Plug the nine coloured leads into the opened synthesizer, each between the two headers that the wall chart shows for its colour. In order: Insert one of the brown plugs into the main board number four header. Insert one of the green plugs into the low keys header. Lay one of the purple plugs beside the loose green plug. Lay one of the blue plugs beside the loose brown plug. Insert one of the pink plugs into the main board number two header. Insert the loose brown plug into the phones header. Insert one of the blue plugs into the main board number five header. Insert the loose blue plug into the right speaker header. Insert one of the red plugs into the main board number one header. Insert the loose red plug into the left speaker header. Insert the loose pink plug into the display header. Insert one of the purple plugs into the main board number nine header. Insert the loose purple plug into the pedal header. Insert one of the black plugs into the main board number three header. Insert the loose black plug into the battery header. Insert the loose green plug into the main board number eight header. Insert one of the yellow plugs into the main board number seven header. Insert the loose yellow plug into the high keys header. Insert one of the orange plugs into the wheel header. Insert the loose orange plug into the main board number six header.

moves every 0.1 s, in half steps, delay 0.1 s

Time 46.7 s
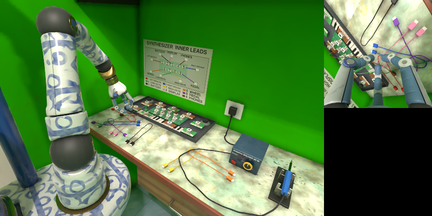C528 R461612453542591501413539529021t500482647i516509646m484509646e429511384

R508536497487454473500
R504536495486462475500
R501530498488470480500
R499522497492480488500
R499514497495488492500
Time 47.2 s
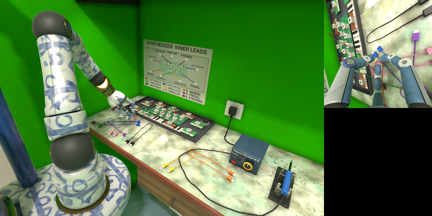C528 R463620453558581508419558491021t500482647i516509646m484509646e424514387

R501506498498494495500
R500502500
hold
hold
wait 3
R509506499500504496500
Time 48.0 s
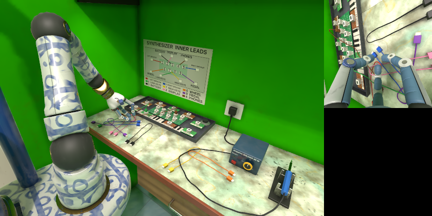C528 R463621453560580509421561487021t500482647i516509646m484509646e422515388

R520514499500508489500
R528522500501512485500e469528531
R532526500503516482500
R528528500501516481500
R522526500502512484500
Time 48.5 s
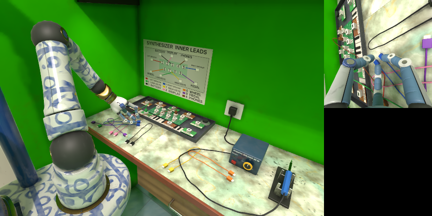C528 R469626452569572503428570496021t500482647i516509646m484509646e417520394

R513522499501510487500
R507514498501506492500
R504510495
R502508490501502498500
R501508487
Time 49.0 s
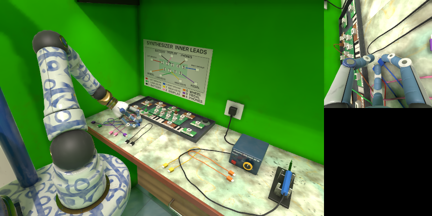C528 R472630452575566499434575501020t500482647i516509646m484509646e412527400

R501506487500500500500
R501504492
R501504498
R499502502
hold
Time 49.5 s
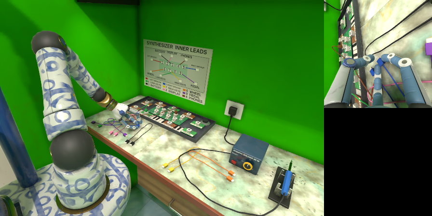C528 R472632450575566499434575501020t500482647i516508646m484508646e411528400

Ri499502501
hold
R500502500500502500500t500503500i497501500m501500501
R499504502500510500500t500505500i495499500m503499501
R499504504500518500500t500505500i495499500m504499501
R499506502500514500500t500504500i498501500m505499500
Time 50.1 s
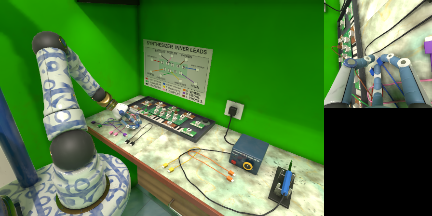C528 R472632450575566497434575503016t500484647i514507646m485507646e411529401

R500506500t500502499i495499498m504499498
Rt500506496i489497494m510497494
Rt500510493i484494490m516495490
R502502501t500509494i483494490m516494490
Rm516495491
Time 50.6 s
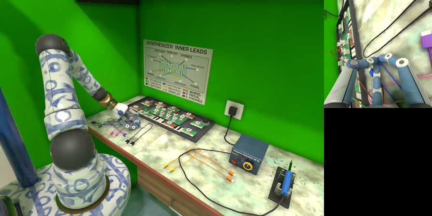C528 R472633450575566492435575507006t500493643i513503645m488503645e412530403

Rt500503499
Ri483496491
hold
hold
R498482499500494500500t500504498i482495490m517495491
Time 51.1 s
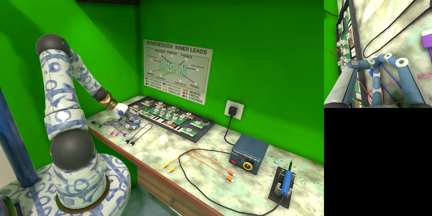C528 R472633450575566492435575507004t500495642i513502645m488502644e412530403

R496466500500486500500
R485458505500476500500i481495490
R474458511500468500500
R460470519500460500500m518496490
R451486526500454500500i481496490
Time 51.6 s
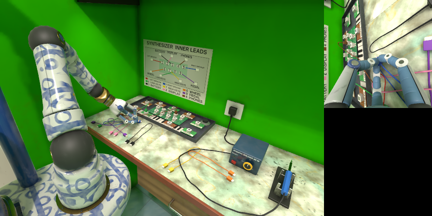C528 R469625452575566505434575496004t500495642i512502645m488502645e412523395

R443498531500452500500
R441504531500452500500
R439504530500450500500
R437504529502450501500e477496472
R436502527502452501500t500503498
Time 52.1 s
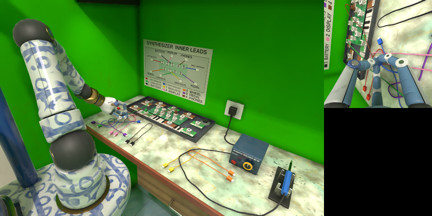C528 R453624461566566536443575467004t500495642i512502645m488503645e409519387

R437502525502452501500
R437500525502452501500
R435502524500450500500
R440506522500452500500i480497489
R447510520500454500500
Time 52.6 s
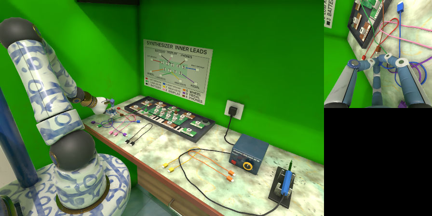C528 R435625469543566562463575446004t500495642i512502645m488503645e404518381

R463520513499460502500
R477530508501468503500
R489530506501478503500
R497526503501486503500t500502499i486496492m514496493
R500514500502492501500t500501500i495499498m505499498
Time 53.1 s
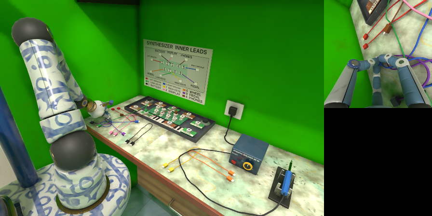C528 R425631472521566572482575436004t500495642i512502645m488503645e410518387

Rt500499500i500501500m499500500
R500496500t500499500i501501500m499501500
R500492500t500500499i499500500m501500500
R500490500t500499500i499500500m501500500
R500490500t500496500i502502499m498502499
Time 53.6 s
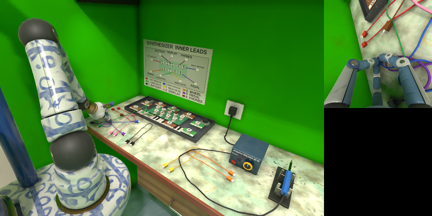C528 R425632472518566573484575436008t500494642i514503646m486504645e412519389

R502484501i503503499m496502499
R502478501i503503499m496502499
R501484498499500502500t500496502i502502501m498502501
Rt500493503i501503501m500503501
R500498500t500492504i500503502m500503502
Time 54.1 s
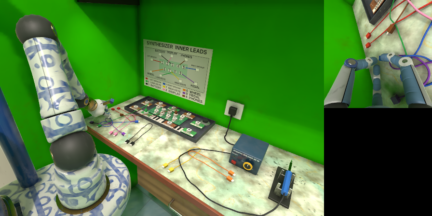C528 R425628472518566573484575436015t500490642i517505645m483506645e413516386

Ri500503501
Rt500496502i500502501m500502501
hold
Ri500501500
Rt500499500e517498506
Re534494513
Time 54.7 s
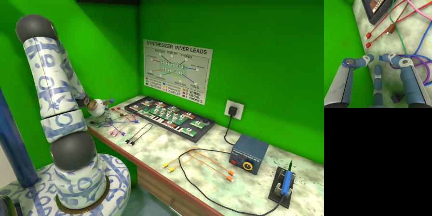C528 R425628472518566573483575436023t500481647i517509647m483510647e414516386

Re539494515
Re540496513
R500494500499502502500e538494506
R499484497497506507500e529490492
R498472495494514515500
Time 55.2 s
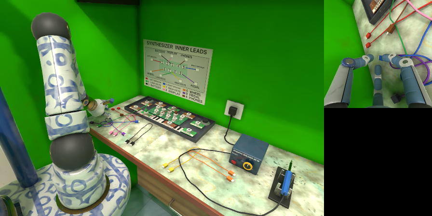C528 R425628472518566573483575436024t500480647i517510646m483510647e423515389

R498460493491522522500
R499452491489530528500
R501450487487536534500
R502454488485540533500
R506464485483544532500
